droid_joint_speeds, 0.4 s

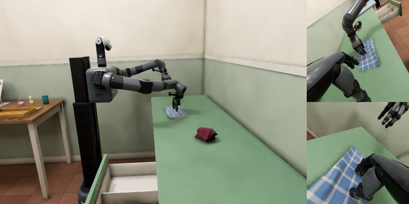R joints 77 22 -73 63 109 -59 -51, 605 97 830, -1 0 -100, -12 99 0, 46, tips 17 16 123, 26 78 125, 6 78 124, -13 41 67. L joints 24 79 -7 103 108 -79 -40, 537 353 975, 0 1 -100, -45 89 1, 92, tips 17 8 124, 29 -101 125, 6 -101 125, -13 -40 67. Torso joints 588. Base. Camera 438 -1534 1338, -1 97 -26, 100 0 -4

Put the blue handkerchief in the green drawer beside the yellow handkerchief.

[-0.02, -0.02, 0.00, -0.02, -0.01, 0.01, -0.02, 0.53, 0.000, 0.000, 0.000, 0.000, 0.000, 0.000, 0.000, 0.000, 0.000, 0.000, 0.000, 0.000, 0.00, 0.00, 0.00, 0.00, 0.00, 0.00, 0.00, 0.04, 0.000, 0.000, 0.000, 0.000, 0.000, 0.000, 0.000, 0.000, 0.000, 0.000, 0.000, 0.000, 0.000, 0.000, 0.000, 0.000]
